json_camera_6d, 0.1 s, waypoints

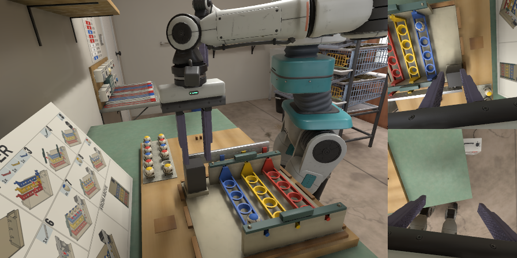R 50 -292 1057, 7 92 39, 13 -40 91, 128. L 6 61 516, 8 92 39, -97 15 -17, 39. Base. Camera 396, -7 -92 -39
{"right": {"position": [0.050, -0.292, 1.057], "rotation": [-0.988, 0.012, 0.151, 0.134, -0.399, 0.907], "gripper": 0.128}, "left": {"position": [0.006, 0.061, 0.516], "rotation": [0.216, 0.362, -0.907, -0.973, 0.153, -0.170], "gripper": 0.039}, "base": [0.000, 0.000, 0.000]}

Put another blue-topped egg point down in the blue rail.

{"right": {"position": [0.051, -0.293, 1.057], "rotation": [-0.988, 0.013, 0.152, 0.134, -0.398, 0.907], "gripper": 0.128}, "left": {"position": [-0.014, 0.053, 0.537], "rotation": [0.217, 0.373, -0.902, -0.974, 0.149, -0.173], "gripper": 0.039}, "base": [0.000, 0.000, 0.000]}
